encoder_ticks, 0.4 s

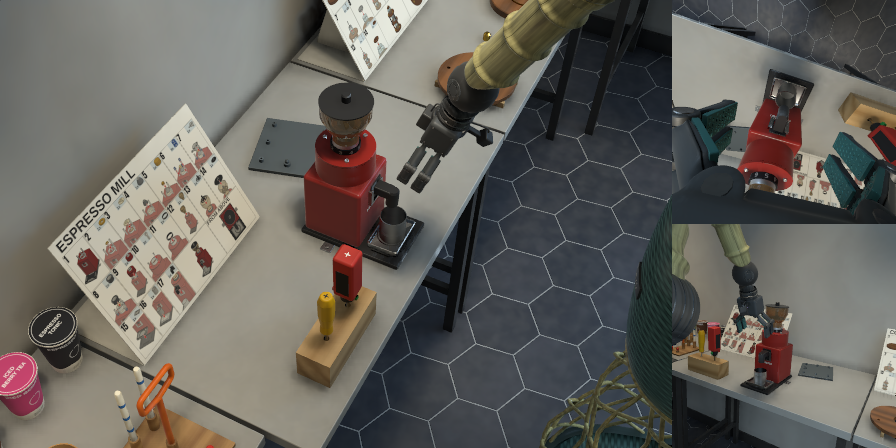R joints 160 -14 -6 136 56 -11 142, 587 -233 251, 32 -9 -94, 25 97 -1, 112. Torso joints 641. Base. Camera 482 972 1452, 14 -64 -75, -98 -22 0
3871,1888,1982,3591,2688,1922,3665,112,641,0,0,2048

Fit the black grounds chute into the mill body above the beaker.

done
